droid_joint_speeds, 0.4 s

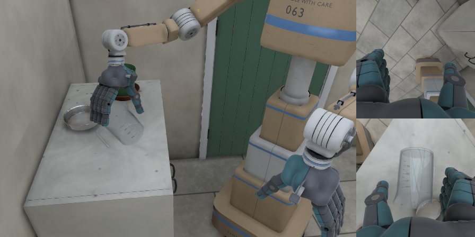R joints 35 37 58 48 -85 -1, 645 -444 993, 25 22 -94, 96 -16 22, 154, tips 0 -92 182, 43 88 184, 14 88 184, -14 88 184, -43 88 184. L joints 48 12 54 14 -100 97, 653 241 991, 0 0 -100, 0 -100 0, 156, tips 0 97 180, 43 -93 183, 14 -93 183, -14 -93 183, -43 -93 183. Torso joints 692. Camera 1211 296 1626, -63 -51 -59, -63 78 0

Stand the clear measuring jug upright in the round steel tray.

[0.04, -0.07, -0.15, -0.05, 0.09, -0.08, 0.22, 0.000, 0.025, -0.001, 0.000, -0.032, -0.001, 0.000, -0.032, -0.001, 0.000, -0.032, -0.001, 0.000, -0.032, -0.001, 0.00, 0.00, 0.01, 0.00, 0.00, 0.00, 0.00, 0.000, 0.000, 0.000, 0.000, 0.000, 0.000, 0.000, 0.000, 0.000, 0.000, 0.000, 0.000, 0.000, 0.000, 0.000, 0.000]
